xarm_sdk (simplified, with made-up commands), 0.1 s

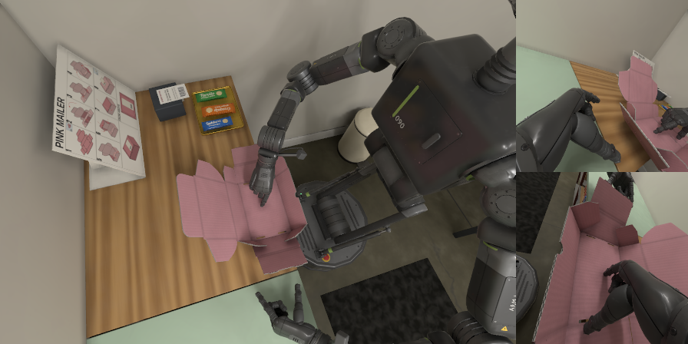R 395 -74 820, -4 -8 -100, 47 88 -9, 70, tips 15 -12 123, 15 102 125, 6 44 75, -10 40 66, -22 39 59. L 462 254 875, -5 -90 -43, -99 11 -10, 72, tips 15 12 123, 15 -106 124, 7 -43 74, -10 -40 66, -21 -39 59. Base. Camera 561 227 1665, -17 -40 -90, -96 29 6
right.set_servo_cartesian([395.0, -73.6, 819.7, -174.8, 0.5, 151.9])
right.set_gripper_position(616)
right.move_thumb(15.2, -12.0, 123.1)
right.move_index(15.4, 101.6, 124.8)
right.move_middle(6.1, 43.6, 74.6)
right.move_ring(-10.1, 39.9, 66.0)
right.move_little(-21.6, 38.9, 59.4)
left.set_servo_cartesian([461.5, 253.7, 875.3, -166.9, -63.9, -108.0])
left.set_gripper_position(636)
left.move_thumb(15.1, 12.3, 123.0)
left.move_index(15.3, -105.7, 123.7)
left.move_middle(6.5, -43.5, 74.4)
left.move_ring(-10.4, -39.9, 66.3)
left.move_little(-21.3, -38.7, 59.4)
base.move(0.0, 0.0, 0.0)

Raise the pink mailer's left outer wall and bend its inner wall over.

right.set_servo_cartesian([390.1, -77.3, 807.6, -171.8, 0.2, 152.0])
right.set_gripper_position(484)
right.move_thumb(15.2, -12.1, 123.4)
right.move_index(17.4, 91.5, 127.1)
right.move_middle(6.1, 43.6, 74.5)
right.move_ring(-10.2, 40.0, 66.0)
right.move_little(-21.1, 38.9, 60.1)
left.set_servo_cartesian([471.0, 229.2, 863.3, -181.3, -67.1, -91.3])
left.move_thumb(14.9, 12.5, 123.6)
left.move_index(15.2, -105.7, 124.0)
left.move_middle(6.5, -43.5, 74.5)
left.move_ring(-10.4, -39.9, 66.4)
left.move_little(-20.9, -38.8, 59.5)
base.move(0.0, 0.1, 0.0)
